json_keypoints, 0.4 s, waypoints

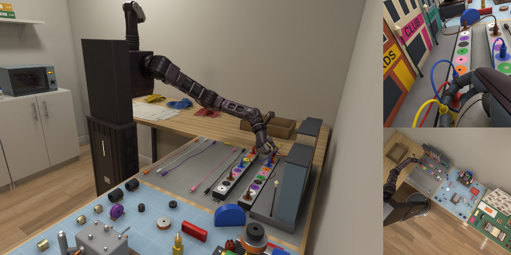R 201 -715 53, 9 -78 -62, -98 2 -17, 1, tips 13 29 90, 19 47 93, 6 38 52, -8 37 47, -18 35 42. Base. Camera -732 -964 490, 75 56 -35, 61 -79 3
{"arm": {"points": [189.9, -622.1, 127.9, 211.4, -715.6, 55.0, 191.0, -715.2, 51.4], "thumb": [13.3, 29.1, 90.3], "index": [19.0, 47.1, 92.9], "middle": [5.6, 37.7, 52.1], "ring": [-8.2, 36.5, 46.8], "little": [-18.5, 35.0, 42.3]}, "base": [0.0, 0.0, 0.000]}

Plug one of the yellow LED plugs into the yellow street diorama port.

{"arm": {"points": [189.9, -622.3, 124.1, 211.1, -715.7, 51.1, 191.2, -715.3, 47.6], "thumb": [15.6, 37.9, 86.4], "index": [17.6, 38.3, 87.6], "middle": [5.5, 37.7, 52.0], "ring": [-8.3, 36.2, 47.2], "little": [-18.3, 35.1, 42.2]}}
